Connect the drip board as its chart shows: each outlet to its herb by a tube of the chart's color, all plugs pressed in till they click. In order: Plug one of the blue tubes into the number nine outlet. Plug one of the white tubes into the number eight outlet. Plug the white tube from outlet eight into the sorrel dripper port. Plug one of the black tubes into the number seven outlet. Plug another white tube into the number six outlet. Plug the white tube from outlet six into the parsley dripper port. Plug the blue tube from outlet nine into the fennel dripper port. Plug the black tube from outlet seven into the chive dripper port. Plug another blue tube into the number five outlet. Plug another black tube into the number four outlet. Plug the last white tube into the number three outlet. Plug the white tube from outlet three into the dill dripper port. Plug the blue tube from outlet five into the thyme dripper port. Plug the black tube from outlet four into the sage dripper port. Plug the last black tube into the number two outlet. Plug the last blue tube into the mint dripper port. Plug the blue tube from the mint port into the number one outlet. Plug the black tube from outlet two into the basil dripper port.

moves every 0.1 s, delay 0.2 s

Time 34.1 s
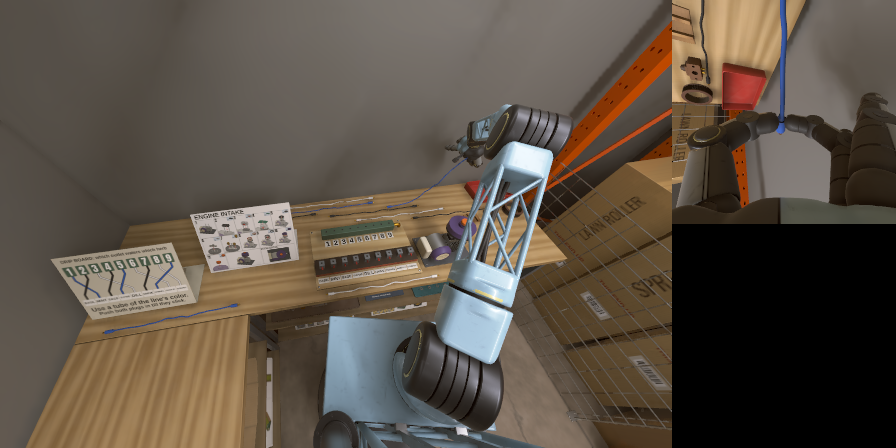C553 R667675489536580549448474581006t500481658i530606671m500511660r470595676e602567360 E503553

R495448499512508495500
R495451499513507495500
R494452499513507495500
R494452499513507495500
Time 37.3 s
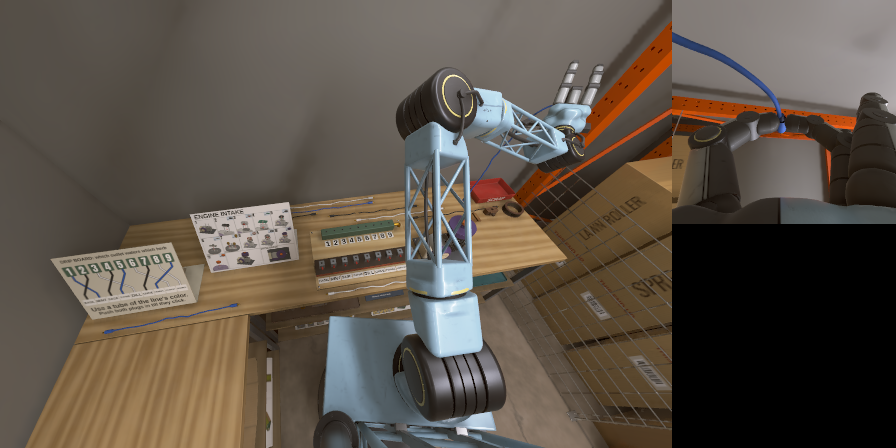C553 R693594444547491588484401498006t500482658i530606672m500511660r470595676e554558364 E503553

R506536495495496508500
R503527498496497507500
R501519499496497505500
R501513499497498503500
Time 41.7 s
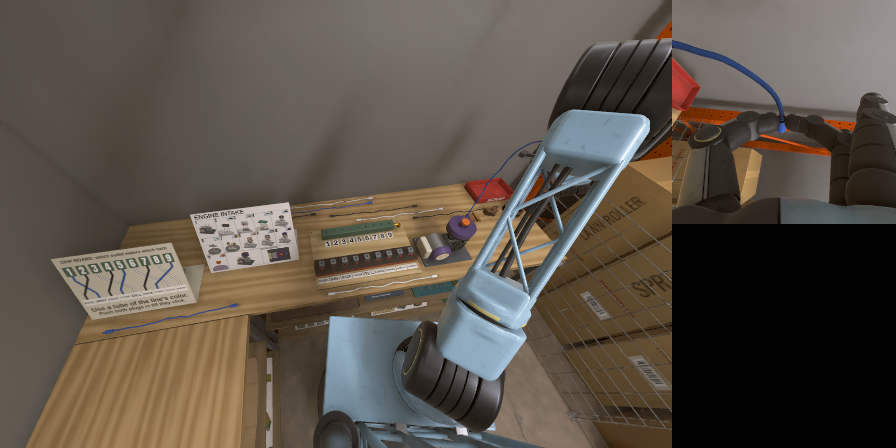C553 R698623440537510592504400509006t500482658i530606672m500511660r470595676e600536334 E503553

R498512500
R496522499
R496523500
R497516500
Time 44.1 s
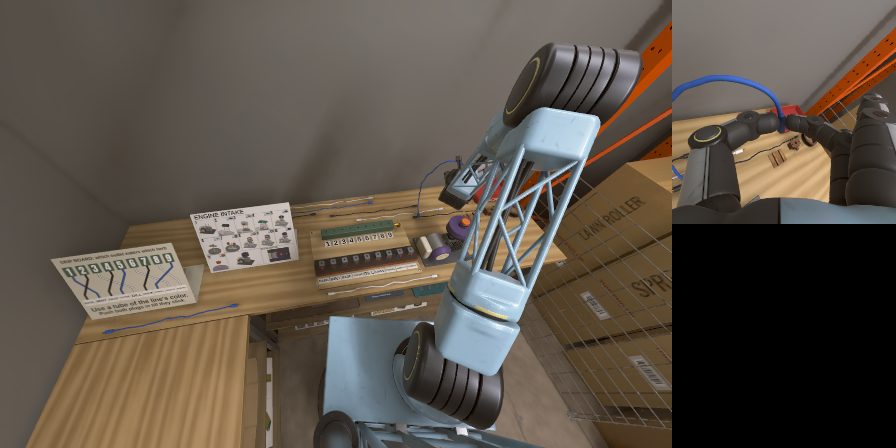C553 R642664447555527579581460458006t500482658i530606672m500511660r470595676e589540344 E503553

R448526502509510516500
R450529497506507510500
R452532492503503505500
R454533488
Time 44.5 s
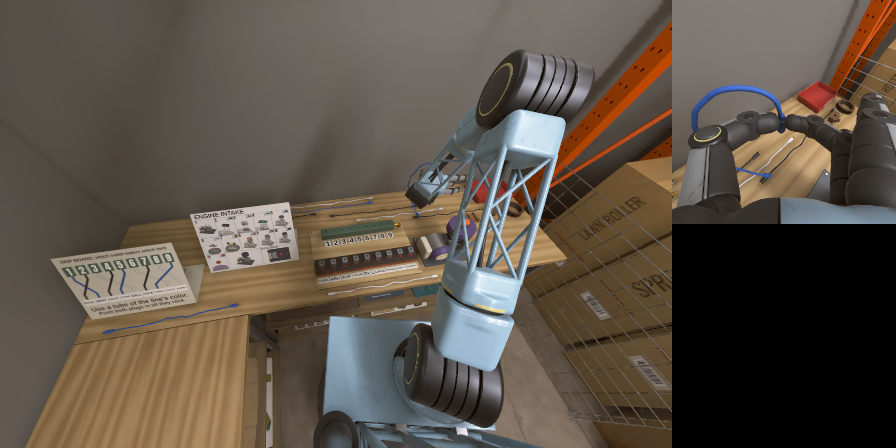C553 R619674449560532573578495438006t500482658i530606672m500511660r470595676e582545351 E503553

R456534485
R457536483
R458537481
R460537480
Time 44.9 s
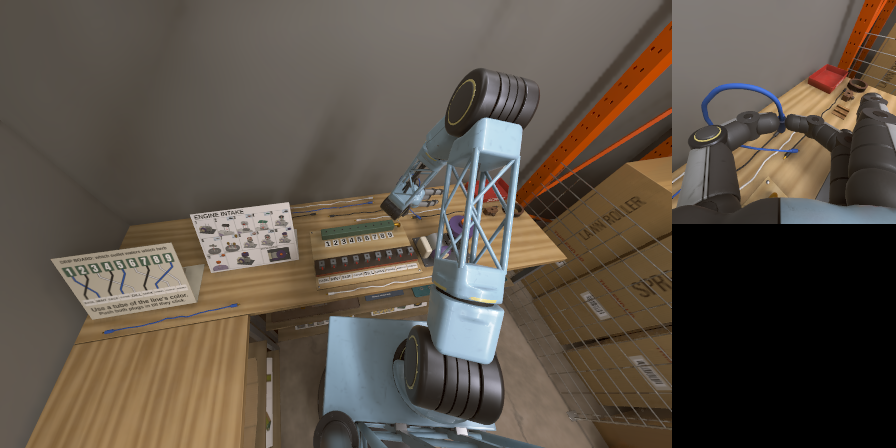C553 R596690443560533573577500436006t500482658i530606672m500511660r470595676e572558364 E503553

R462539480
R465541482
R474542487
R485541492
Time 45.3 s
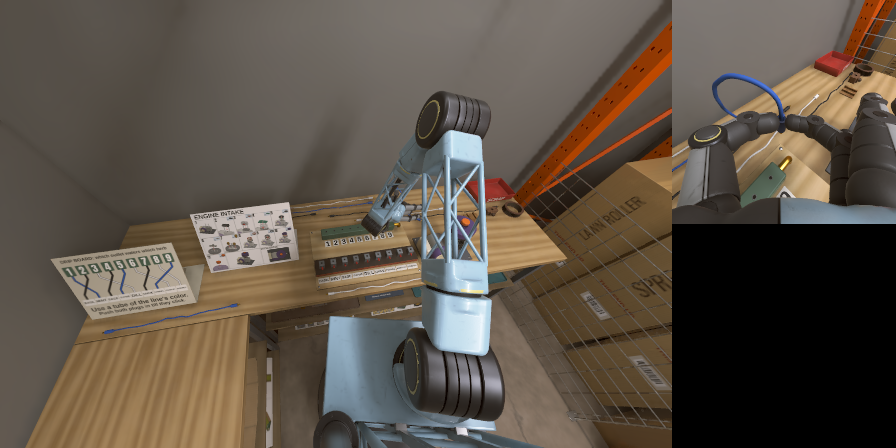C553 R579707434560533573577500436006t500482658i530606672m500511660r470595676e562574373 E503553

R494534496
R497525498
R499513499
R500504500
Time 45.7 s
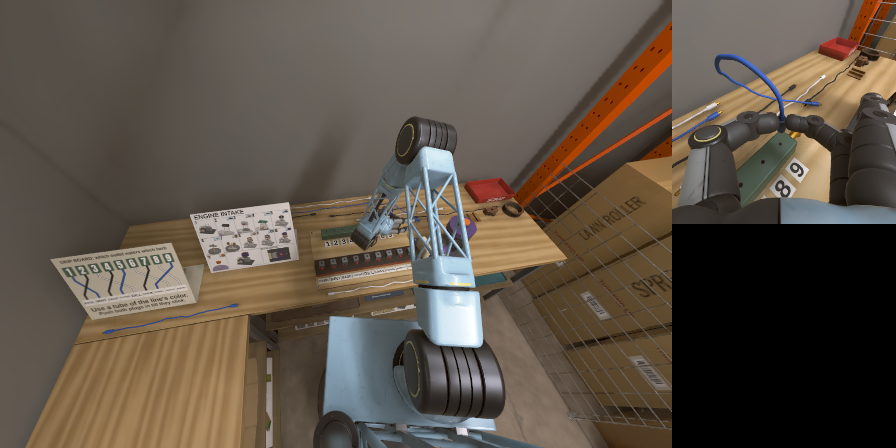C553 R573722430561533572577500436006t500482658i530606672m500511660r470595676e559586378 E503553

hold
hold
hold
hold
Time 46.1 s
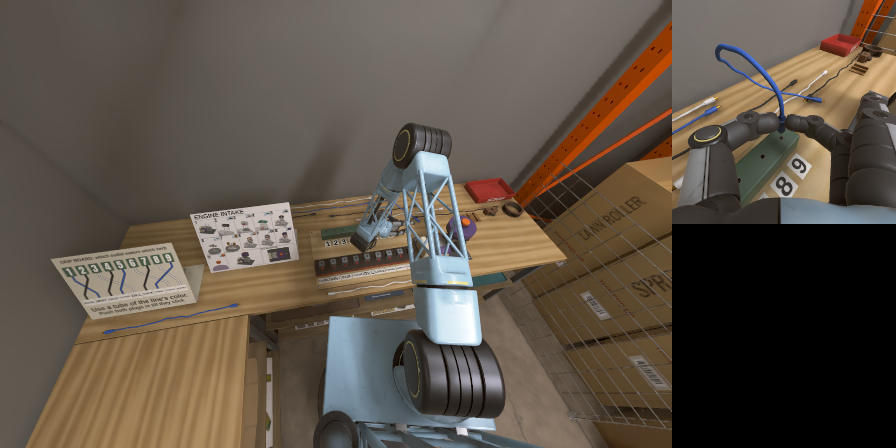C553 R573725431561533572577500436006t500482658i530606672m500511660r470595676e559590380 E503553

hold
hold
R500504499498500501500
R500508499497500502500
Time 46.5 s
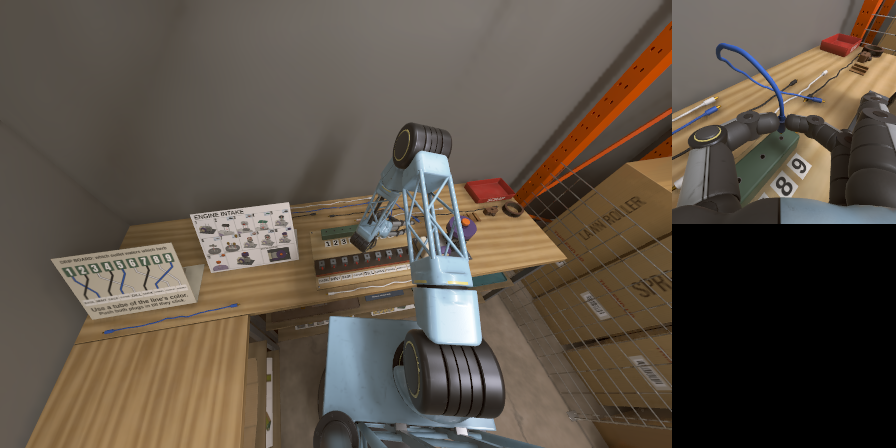C553 R573725431560533572577500436006t500482658i530606672m500511660r470595676e559589380 E503553

R501507500
R501505500
R501504500
R500503501
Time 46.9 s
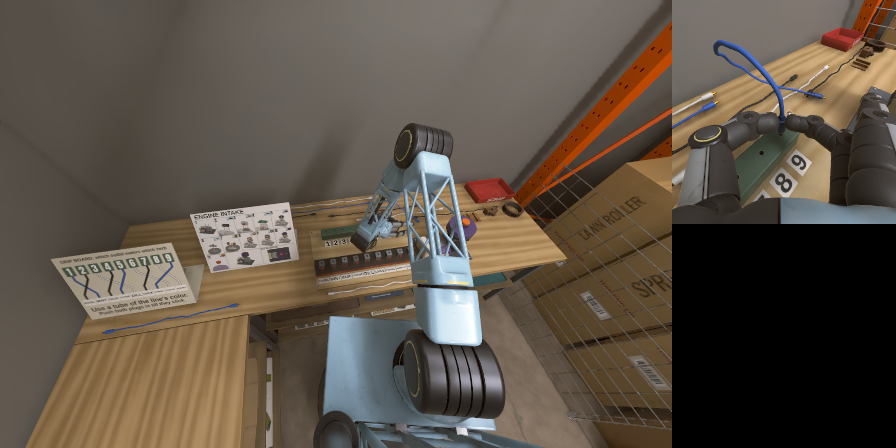C553 R573728430560536572577499436006t500482658i530606672m500511660r470595676e560591380 E503553

R500503501
R500503500
hold
hold
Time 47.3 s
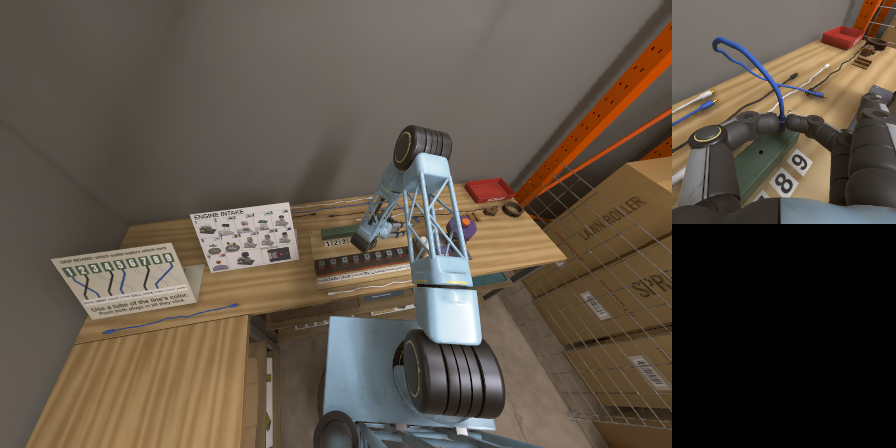C553 R573729431560536572577499436006t500482658i530606672m500511660r470595676e560592380 E503553

hold
R500503500
R500505500
R500507500
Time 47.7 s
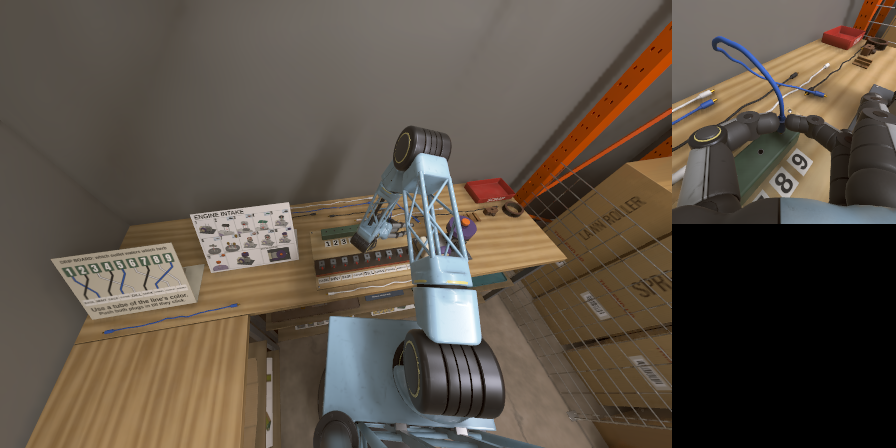C553 R573730431560536572577500436006t500482658i530606672m500511661r470595676e560592380 E503553

R500508499
R500508499
R500509500
R501508500
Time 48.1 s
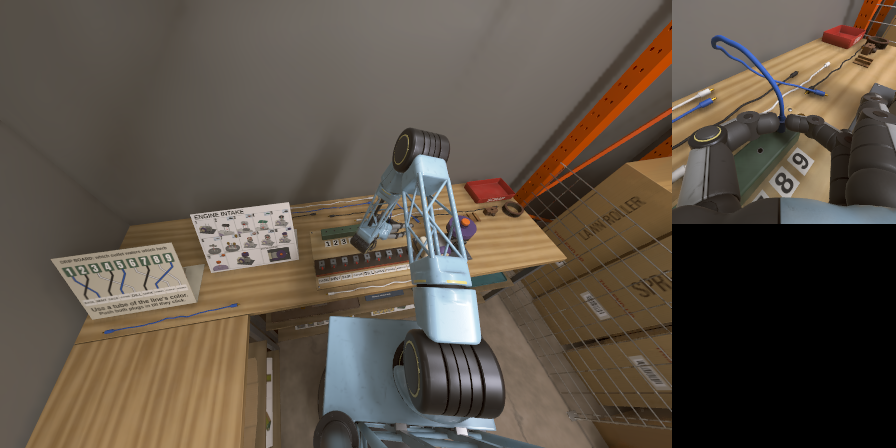C553 R573731431560536572577500436006t500482658i530606672m500511660r470595676e560594381 E503553

hold
R500502500
R500500500
hold
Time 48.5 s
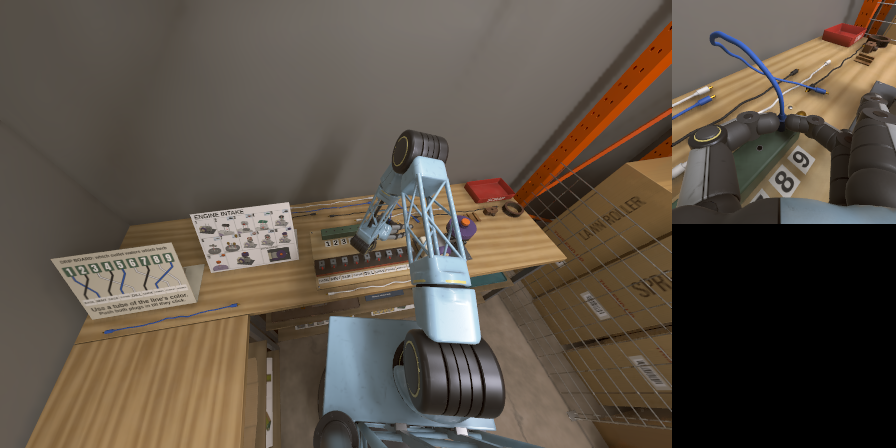C553 R573733431560536572577500436006t500482658i530606672m500511660r470595676e560595382 E503553

hold
R500502500
R500504500
R500505500
hold
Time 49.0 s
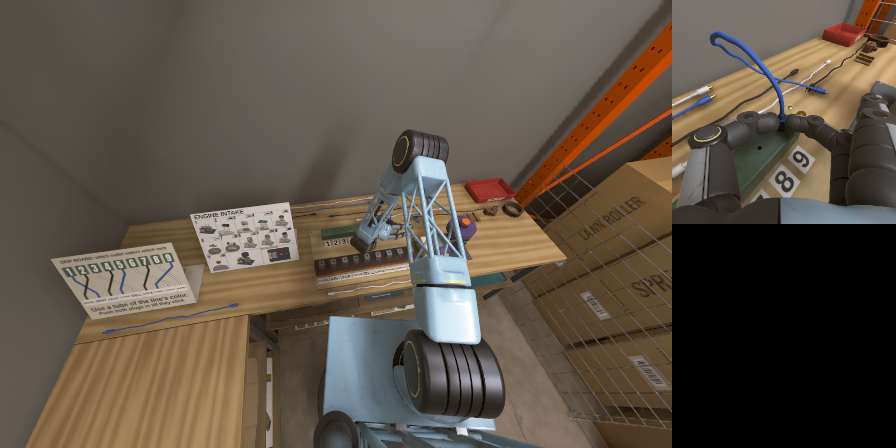C553 R573733431560536572577500436006t500482658i530606672m500511661r470595676e560595381 E503553

hold
R500504500
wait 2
R500502500t500509495m500487493
R500500500t500500501i500501500m500499500
Rt500499500m500501500
R500499500
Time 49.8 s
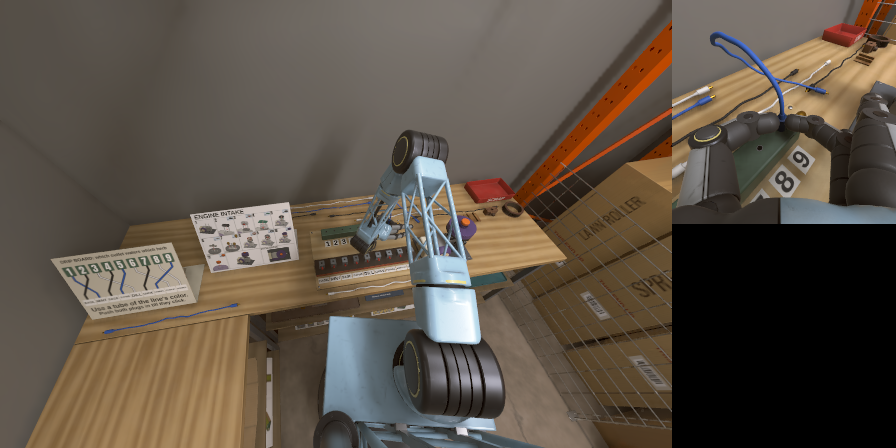C553 R573733431560536572577500436006t500482658i530606672m500511661r470595676e560595382 E503553

Rt500498500i500500501m500502500
R499499499t500498500i500498502m500502500
R490497491t500496500i500507495m500506500r500512494
R477494483t500498500i500508495r500520489
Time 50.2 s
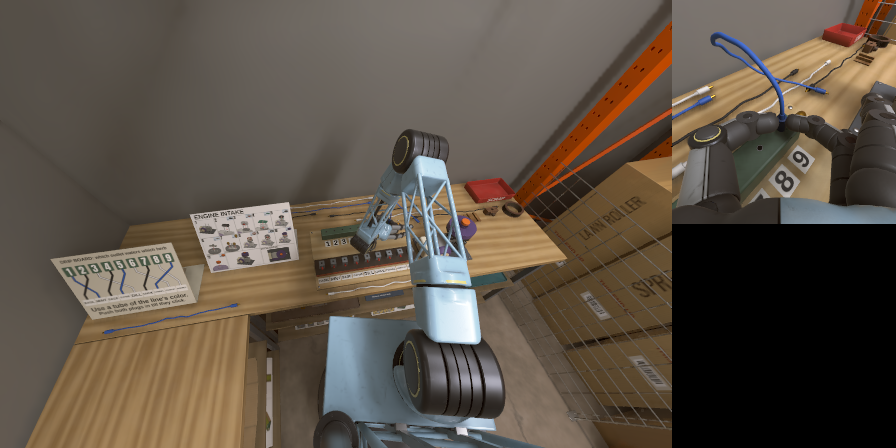C553 R573733430560536572577500436008t500481658i530607671m500512661r470595676e560595381 E503553

R461488482t500500499i500514490r500520488
R452482486500500501500i500512490r500516489
R458471487496500504500r500511491
R471461486491501507500t500501500i500509493r500507494
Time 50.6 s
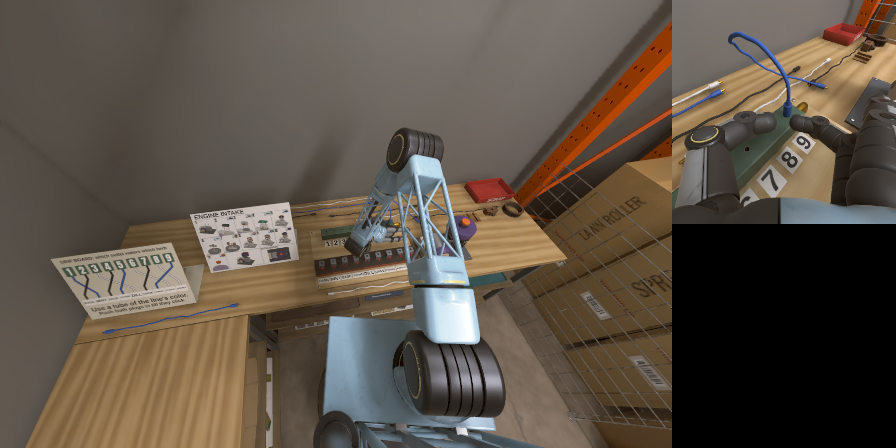C553 R563730425560536572577500436016t500478658i530614666m500517661r470612667e554593381 E503553

R478464479487501511500i500507494r500504496
R477477470483500515500i500505496
R477487465479500517500i500502498
R479493464478500518500r500501499
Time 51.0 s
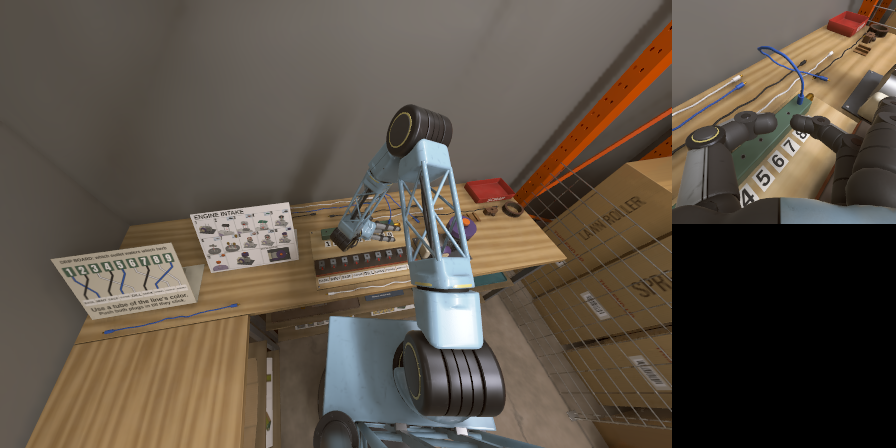C553 R548716418555550567577500436015t500479658i530623659m500518661r470623658e553574374 E503553

R481496465478500519500i500502498
R481497467478500520500
R481496468478502521500e540477476
R481496467479505521500e541485480
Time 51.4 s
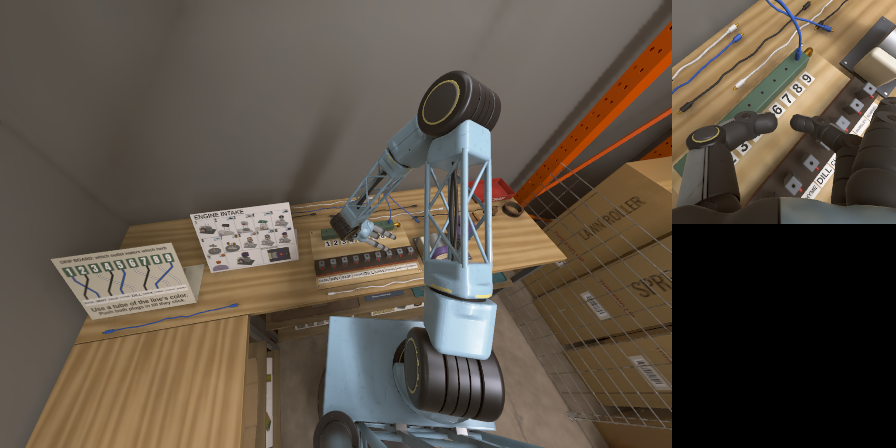C553 R538713402539579547577500436015t500480658i530622659m500518661r470624657e566556363 E503553

R481497467480509521500e541493485
R479498465481512521500e543503490
R476498461482515519500
R473498455484518516500
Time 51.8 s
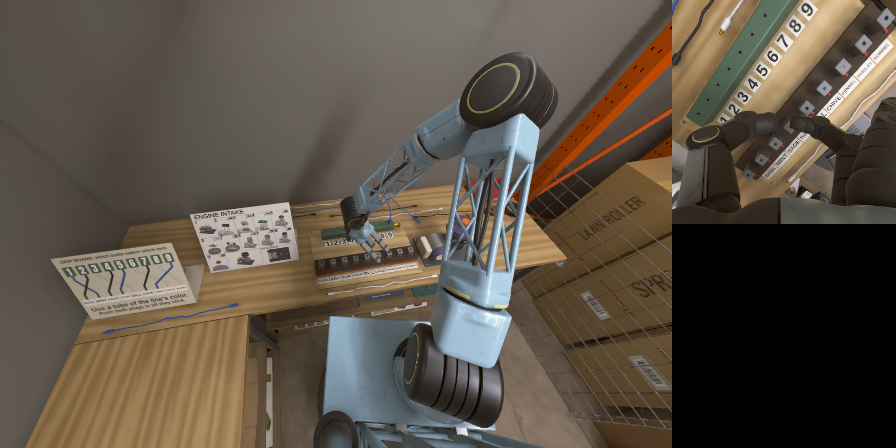C553 R529712386515597519571502430015t500480658i530623659m500518661r470624657e581548354 E503553

R470498451488520511500
R469498449493520505500
R470499451497519501500
R471502452498517500500
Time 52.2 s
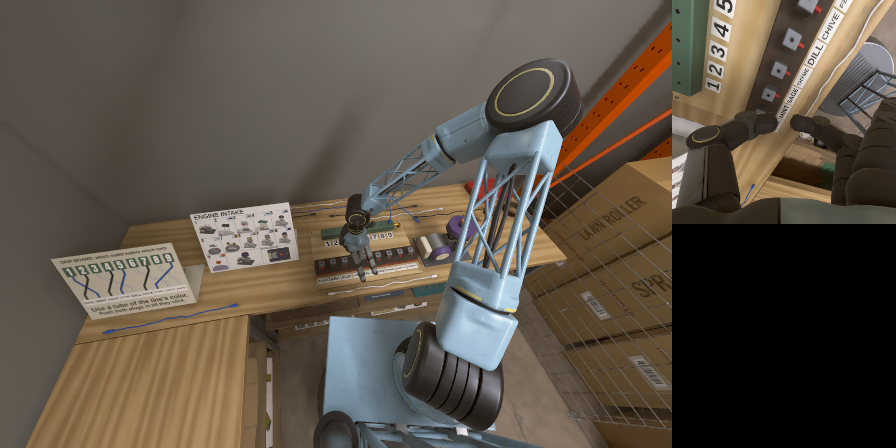C553 R517710366495600497550499414015t500480658i530623659m500518661r470624657e590550353 E503553

R475511458498514500500e455497507
R483528470499510500500e459515519
R489541482499506500500e467532529
R495545491e481543533
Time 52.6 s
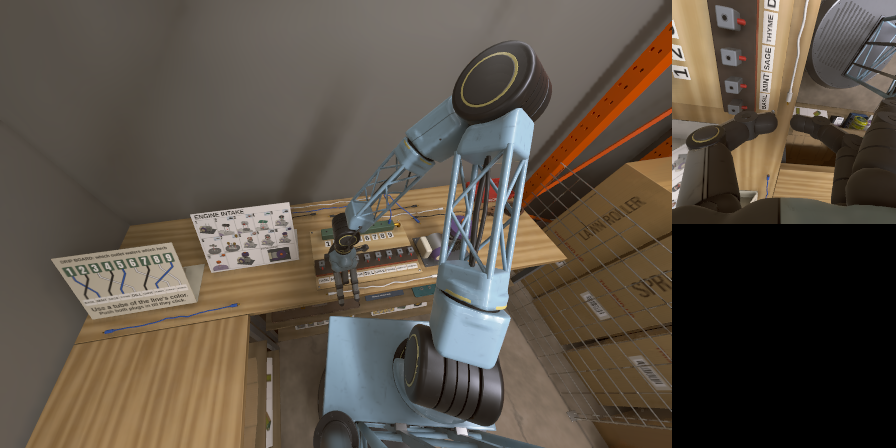C553 R505712346494600495526497404015t500480658i530623659m500518661r470624657e570545354 E503553

R499542497
R501533500
R501522501
R501511500
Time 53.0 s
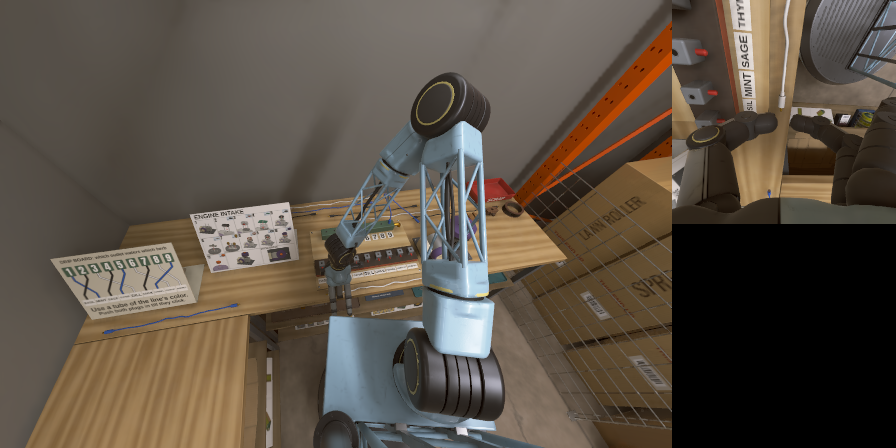C553 R502731341494600494521496402015t500480658i530623659m500518661r470624657e561561367 E503553

hold
hold
R501508498505501500500e511519509
R502517498510501501500e521539518
